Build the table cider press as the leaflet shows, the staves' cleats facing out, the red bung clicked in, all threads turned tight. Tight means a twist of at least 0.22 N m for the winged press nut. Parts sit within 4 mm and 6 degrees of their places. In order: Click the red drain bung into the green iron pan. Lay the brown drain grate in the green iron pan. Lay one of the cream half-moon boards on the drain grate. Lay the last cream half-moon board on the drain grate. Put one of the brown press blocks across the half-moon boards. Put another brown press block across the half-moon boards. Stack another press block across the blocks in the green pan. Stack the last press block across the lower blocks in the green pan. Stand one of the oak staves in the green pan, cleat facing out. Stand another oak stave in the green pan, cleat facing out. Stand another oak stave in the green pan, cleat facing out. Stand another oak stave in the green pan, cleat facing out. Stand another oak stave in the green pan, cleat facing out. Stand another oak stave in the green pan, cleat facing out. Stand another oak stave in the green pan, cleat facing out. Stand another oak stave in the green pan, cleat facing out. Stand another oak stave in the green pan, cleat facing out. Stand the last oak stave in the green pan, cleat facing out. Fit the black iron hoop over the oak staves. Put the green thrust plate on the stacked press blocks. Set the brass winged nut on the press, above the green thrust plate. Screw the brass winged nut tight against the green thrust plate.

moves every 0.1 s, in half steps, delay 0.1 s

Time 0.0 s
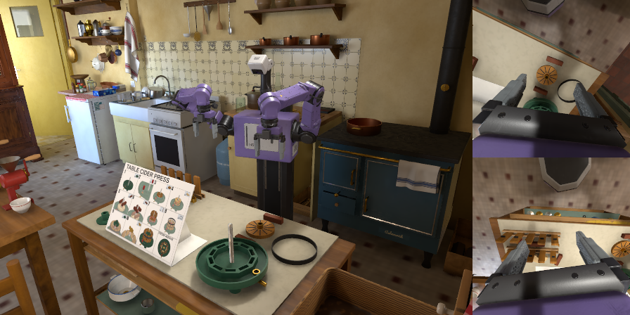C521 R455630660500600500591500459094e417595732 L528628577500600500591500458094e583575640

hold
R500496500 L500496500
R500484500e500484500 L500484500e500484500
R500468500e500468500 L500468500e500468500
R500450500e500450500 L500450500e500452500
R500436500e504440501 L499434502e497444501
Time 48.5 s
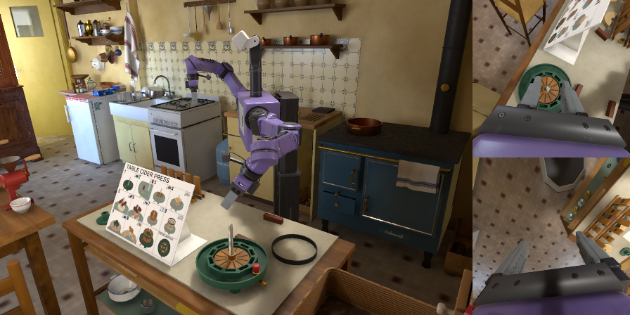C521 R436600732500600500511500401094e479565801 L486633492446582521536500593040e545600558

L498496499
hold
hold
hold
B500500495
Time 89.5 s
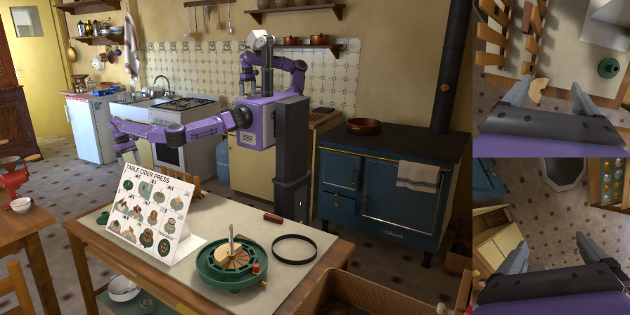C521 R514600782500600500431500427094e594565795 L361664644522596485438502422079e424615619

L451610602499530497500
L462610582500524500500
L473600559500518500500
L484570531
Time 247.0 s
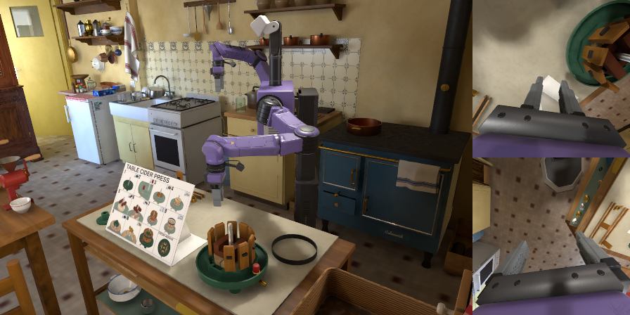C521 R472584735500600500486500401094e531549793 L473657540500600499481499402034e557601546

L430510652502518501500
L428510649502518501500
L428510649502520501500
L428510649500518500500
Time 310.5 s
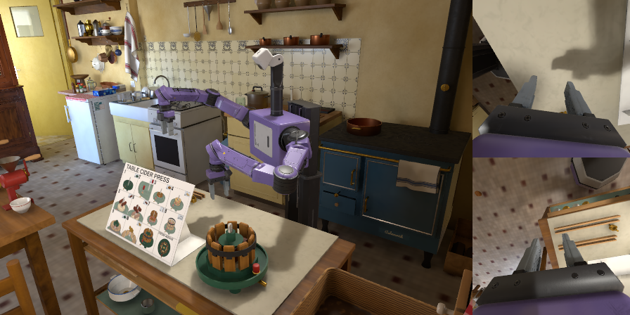C521 R400635695499600500576500435044e458597754 L468680595501600500406501467056e533640544

L381530612499550502500e371536598
L381530612499550502500e383534608
L386530609499548502500e395532616
L398528598501542503500e413526611
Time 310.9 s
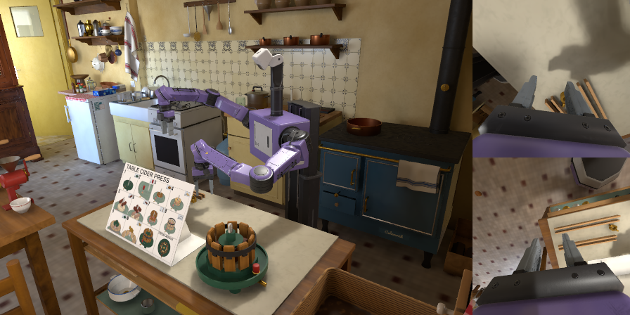C521 R400635695499600500576500435044e458597753 L452684610501600500401501490056e518644555

L416522581501536503500e434520597
L444514552
L469508526499512502500
hold
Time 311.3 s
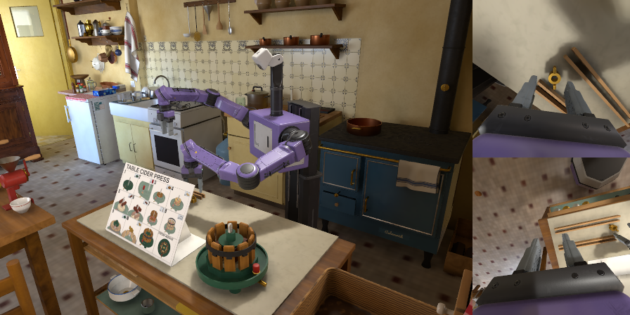C521 R400635695500600500576500435044e458597753 L440687623501600500400501508056e505647571

hold
L499500497
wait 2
L498524499
L497550501
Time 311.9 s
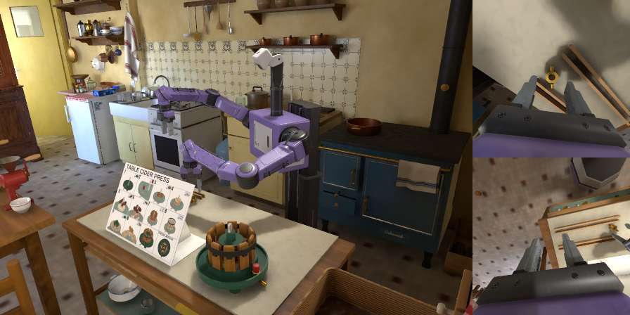C521 R400635695500600500576500435044e458597753 L439687623500600500400500509056e504647573

L497570501e511542512
L499572502e513544510
L500554500
hold
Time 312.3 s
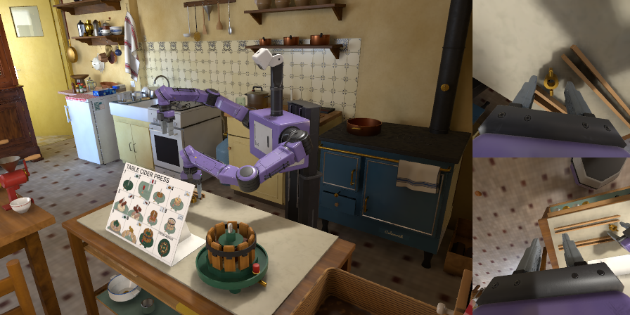C521 R400635695500600500576500435044e458597753 L438696623500600500400500509056e506652575

hold
hold
hold
L500500500500500500460
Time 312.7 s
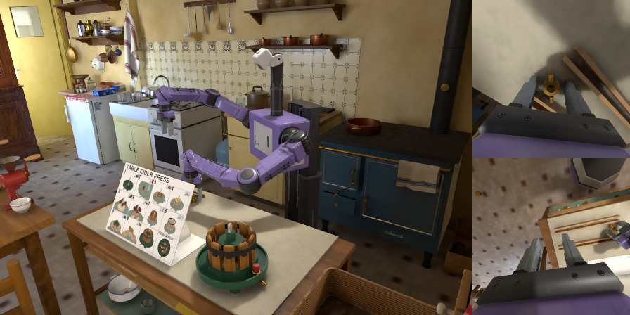C521 R400635695500600500576500435044e458597753 L438700623500600500400500509056e506654575

L500500500500500500460
L500500500500500500462
hold
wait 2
L504464489500490500500
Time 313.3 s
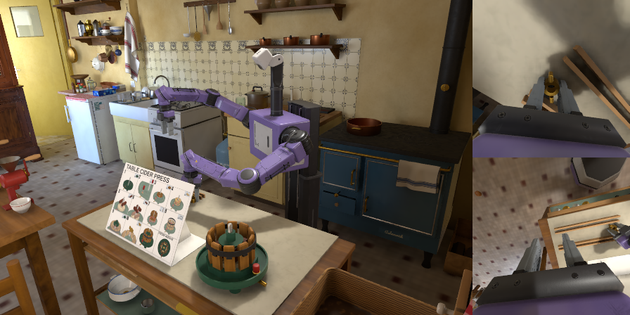C521 R400635695500600500576500435044e458597753 L438700623500600500400500509028e506654575

L511430472502476501500e502462467
L524408436502446501500e518444434
L539408403500418500500e538438413
L548418374501396498500e556436400
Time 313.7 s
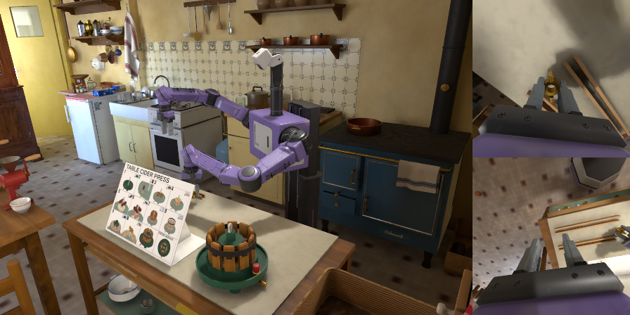C521 R400635695500600500576500435044e458597753 L441689616499600500401499487028e509647567

L554424360501384498500e572432397
L555428356501378498500e580432404
L556428354501376498500e586428412
L556430354499376497500e589428423
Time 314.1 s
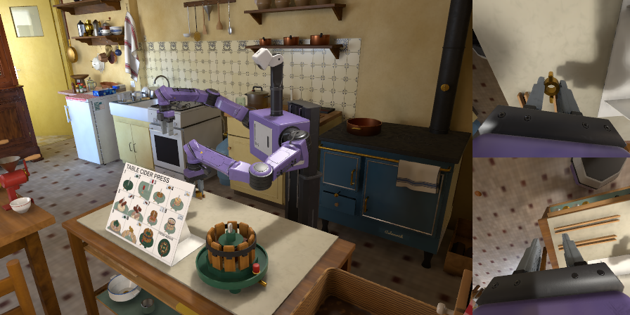C521 R400635695500600500576500435044e458597753 L449677594499600500428500430028e520637551

L556428354501376498500e594434433
L558428355500376500500e593438443
Re500498500 L556428354500376500500e592442453
L558430355498376499500e589446463
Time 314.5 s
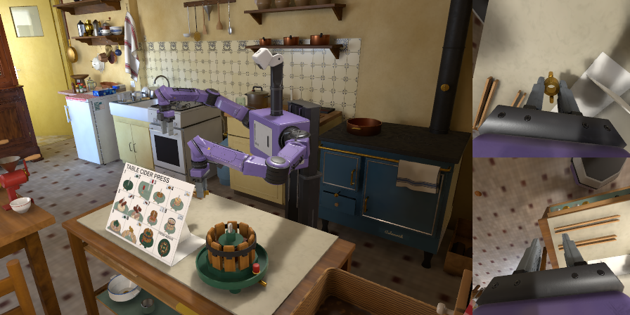C521 R400635695500600500576500435044e458597754 L458666571499600500487500401028e535627542

L556430354499376497500e580450473
L556430354501376498500e574456479
L557432352500376500500e570462484
L557436352500376500500e564468489
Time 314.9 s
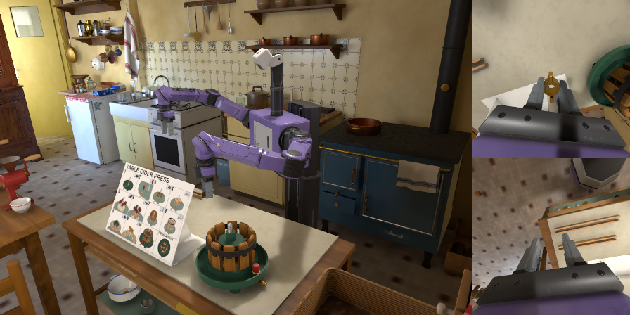C521 R400635695500600500576500435044e458597753 L465657551500600500544500410028e545621538

L559442351498374499500
L560452349498372499500
L560458349498372499500
L560462347498370499500e521478500
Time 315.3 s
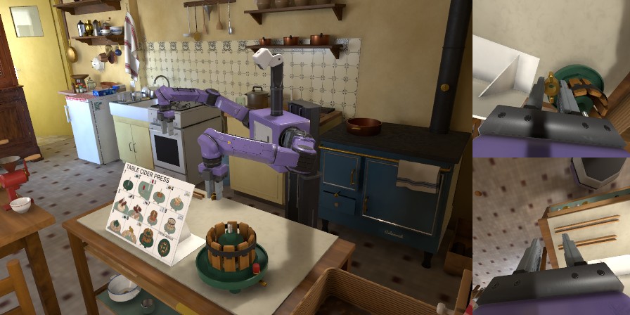C521 R400635695500600500576500435044e458597754 L474648528500600500591500459028e554616537

L560464347500370500500e510484501
L560470347498370499500e497484503
L556484354498376499500e486486504
L544518386498404499500
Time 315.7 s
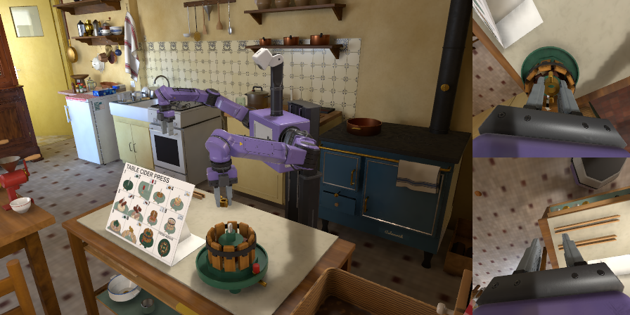C521 R400635695499600500576500435044e458597753 L483643504500600501596500528028e556613537

L530546425498436499500
L514550460496466499500
hold
hold
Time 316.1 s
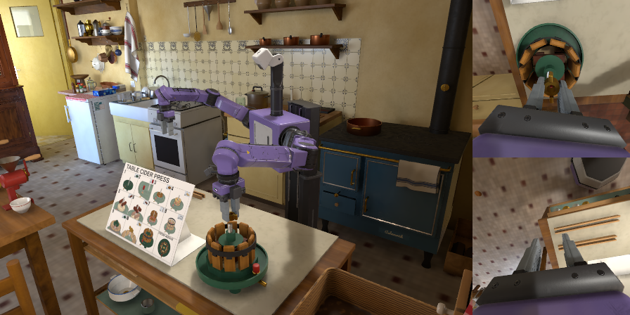C521 R400635695500600500576500435044e458597754 L488649491500600500579500561028e555614537

hold
hold
hold
L497518501
L495534503502500501500
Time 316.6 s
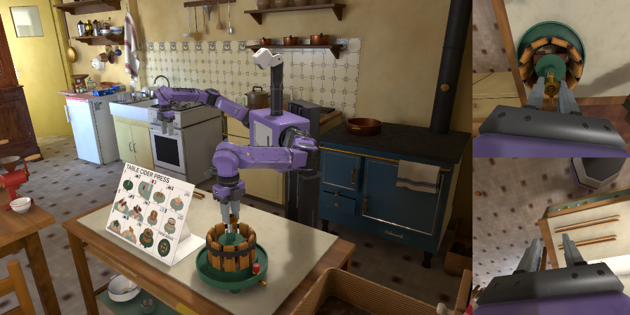C521 R400635695500600500576500435044e458597754 L488649491500600499579500562028e556614537

L495544503
L497542501
hold
L500514500
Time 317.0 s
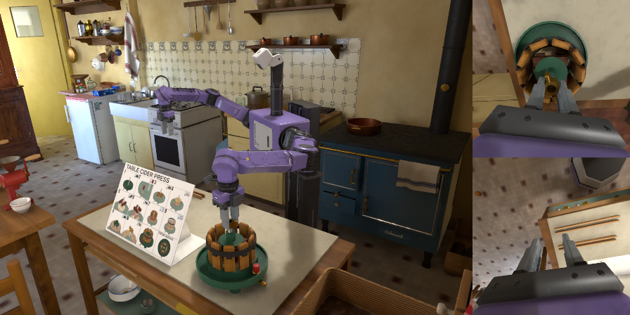C521 R400635695500600500576500435044e458597754 L487655491500600500579500562027e556616536

hold
hold
hold
L500502500500534500500
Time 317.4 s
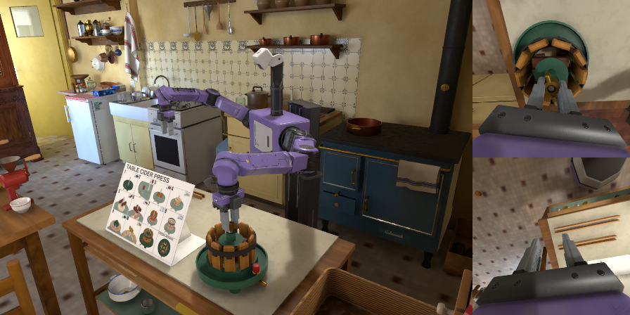C521 R400635695500600500576500435044e458597754 L487657491500600500579500562027e556616536

L500502500500572500500e502510501
L500502500500610500500
L500502500500634500500
L500502500500646500500e499516497
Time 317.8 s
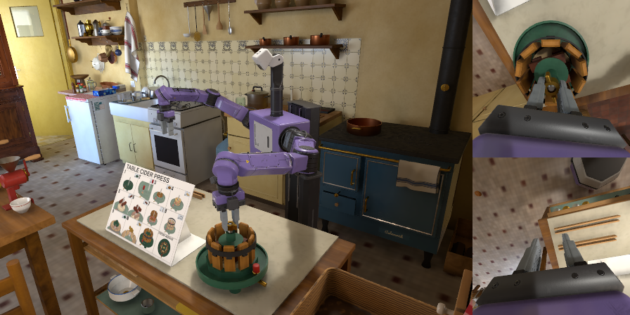C521 R400635695500600500576500435044e458597753 L487657491500600500596500529027e556617536

L501502503502652501500
L501504503502654501500
L501504503502654501500
L503504503502654501500e499518497
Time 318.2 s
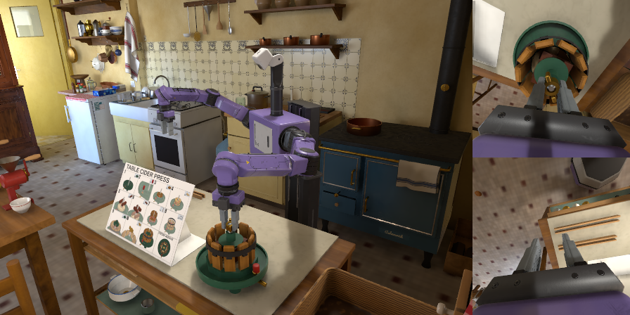C521 R400635695500600500576500435044e458597753 L487657491500600500586500450027e556619536

L504504501501654498500
L504504501501654498500
L504504501501654498500
L504504501501654498500
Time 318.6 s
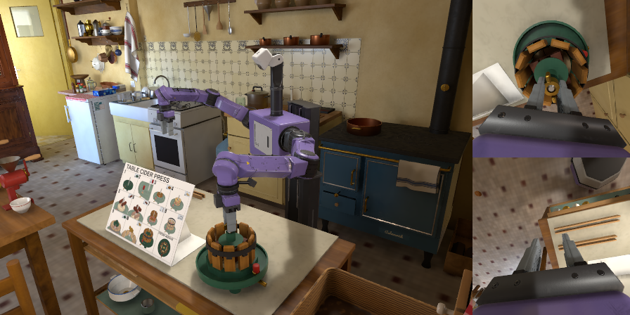C521 R400635695500600500576500435044e458597754 L487657491499600499521500402027e556621536

L504504501501654498500e498518499
L504504499501654498500
L504504499501654498500
L504504499501654498500
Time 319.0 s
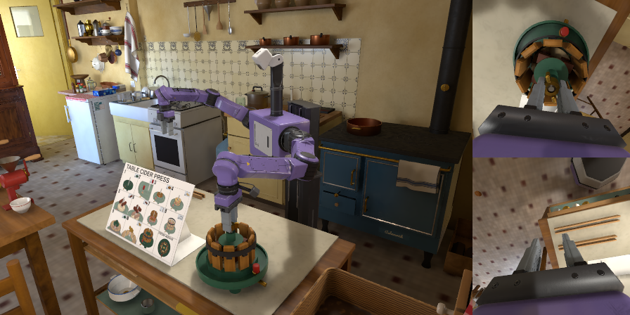C521 R400635695500600500576500435044e458597753 L487657491499600500441499419027e556623536

Re500498500 L505504497501654498500e494514500
L505504497501654498500
L503504497501654498500
L503504497501654498500
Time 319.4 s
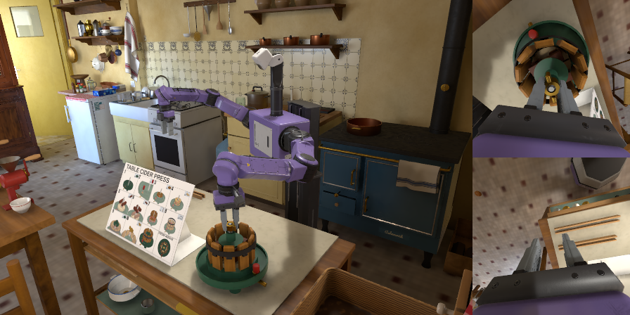C521 R400635695500600500576500435044e458597753 L487657491499600500401499489027e555625536

L503504497501654498500
L503504497500654500500
L501504496500652500500
L501504496500642500500
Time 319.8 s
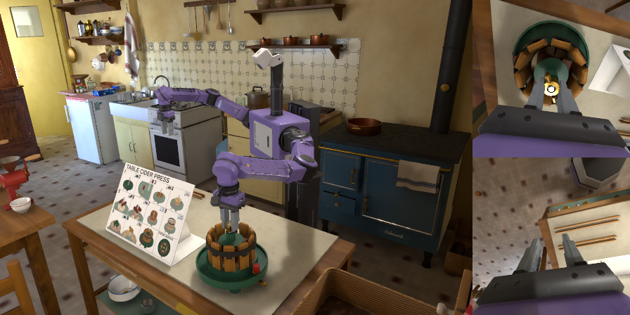C521 R400635695500600500576500435044e458597753 L487657491499600500433499574027e554626536

L501504496500626500500
L501502496500588500500
hold
hold
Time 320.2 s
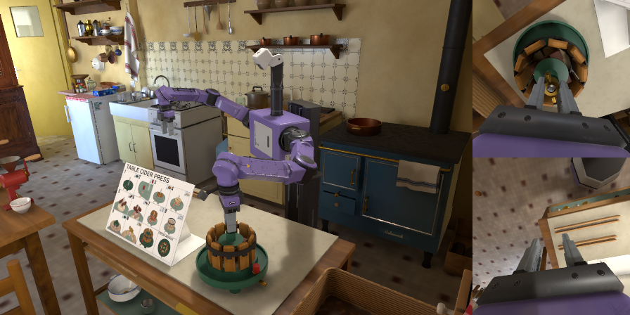C521 R400635695500600500576500435044e458597753 L487657491500600500480500598027e554627536

hold
hold
hold
L501504498500500500540
L501504498500500500540
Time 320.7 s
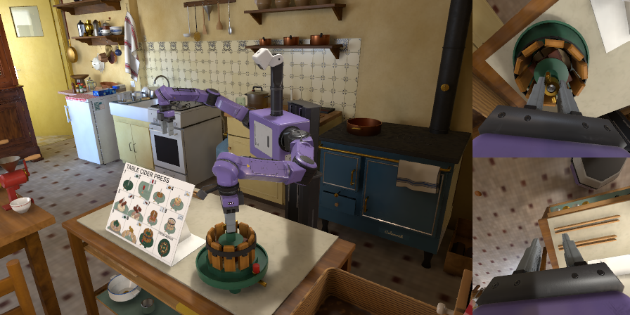C521 R400635695500600500576500435044e458597753 L487657491500600500485500599027e554627536

L501502498500500500532
hold
L500498500500480500500
L500496500500446500500
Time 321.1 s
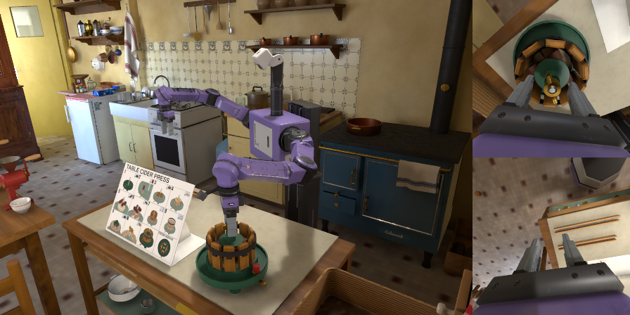C521 R400635695500600500576500435044e458597753 L488658491500600500485500599068e554627536

L500496500500408500500
L502494501498378499500
L502494501498360499500e505490497
L502494501498352499500
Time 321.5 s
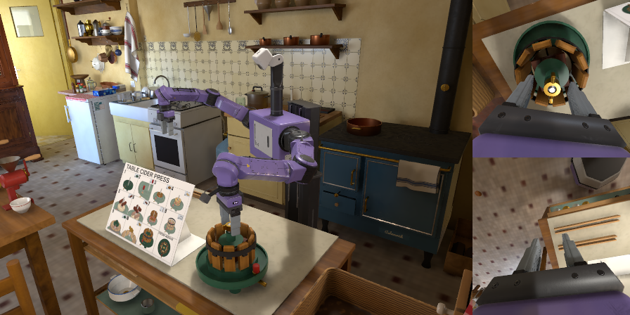C521 R400635695500600500576500435044e458597753 L488657491500600500441500580068e555625536

L500496500500348500500
L500498500500348500500
L500498500500346500500
L502498501500346500500e501488498
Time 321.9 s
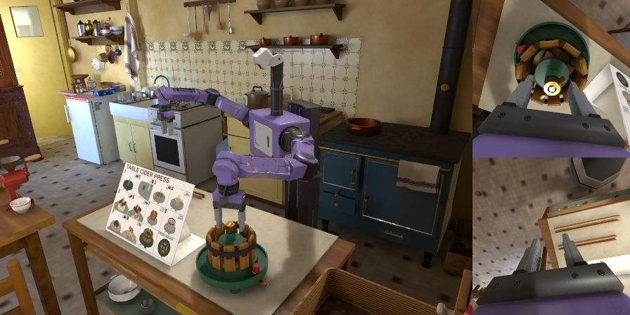C521 R400635695500600500576500435044e458597754 L488656491500600500402500522068e555623536

L502498501500346500500
L500500500500346500500
L499500502498346499500
L499500502498346499500e502490501
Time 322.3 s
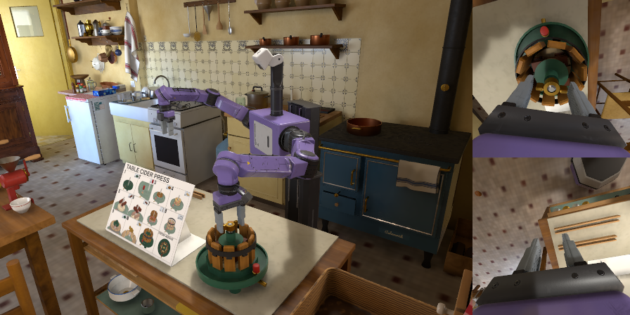C521 R400635695500600500576500435044e458597753 L488656491500600500419500442068e556621536

L500500500500348500500
L500500500500348500500
L498498499500354500500
L500498500500364500500e500490500
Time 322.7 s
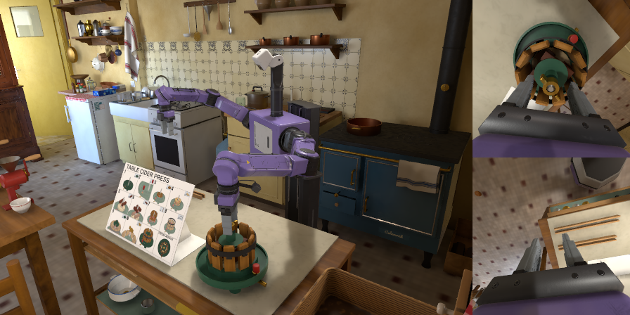C521 R400635695500600500576500435044e458597753 L488656491500600500488500401068e556619536

L500498500500392500500
L500500500500432500500
L500502500500468500460
L500500500500490500460
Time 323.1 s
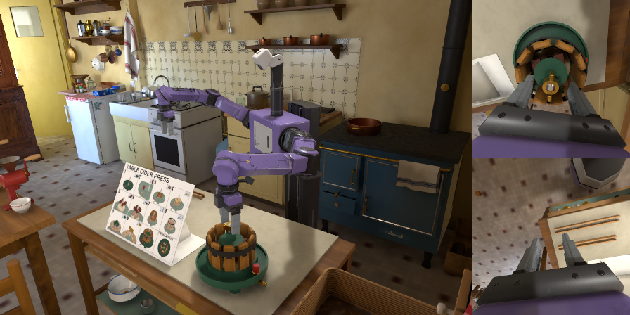C521 R400635695500600500576500435044e458597753 L487656491500600500552500414065e556618536

L500500500500498500460
L503500499500500500471
hold
hold
L503500499500518500500
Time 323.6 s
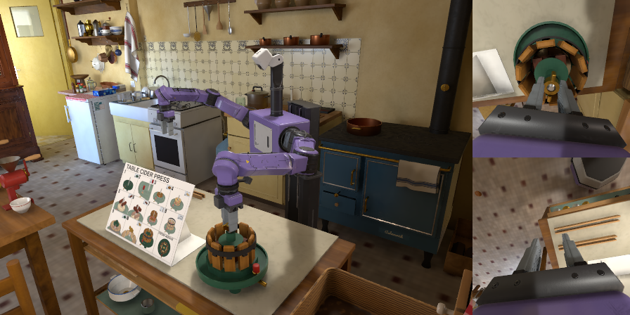C521 R400635695500600500576500435044e458597753 L487656491500600500554500416029e556618536

L503500499500548500500
L503500499500584500500
L503500499500614500500e500512500
L503500499500632500500
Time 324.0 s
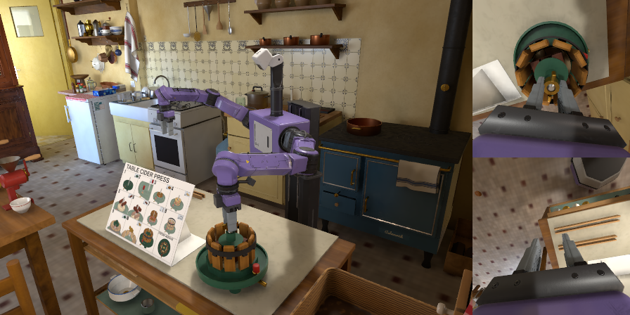C521 R400635695500600500576500435044e458597753 L487656491500600500530500404029e556618536

L503500499500642500500
L503500499500644500500
L503500499500644500500e495514496
L503500499500644500500
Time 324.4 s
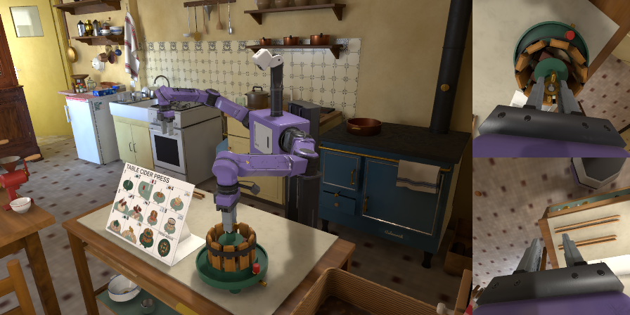C521 R400635695500600500576500435044e458597753 L487656491500600500448500415029e556620536

L503500499502644501500
L503500499502644501500
L503500499501644498500e494514500
L503500499501644498500
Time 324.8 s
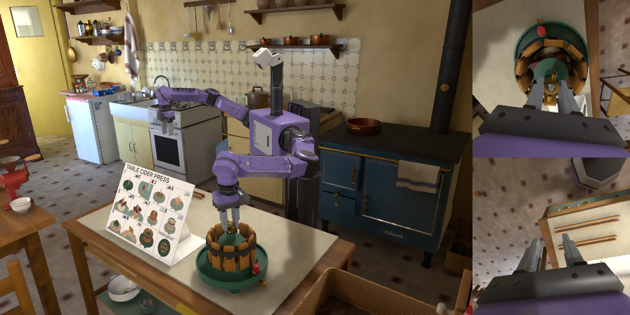C521 R400635695500600500576500435044e458597754 L487657491500600500403500476029e556622536

L501500498500644500500
L501500498500644500500
L501500498500644500500e494514500
L501500498500644500500
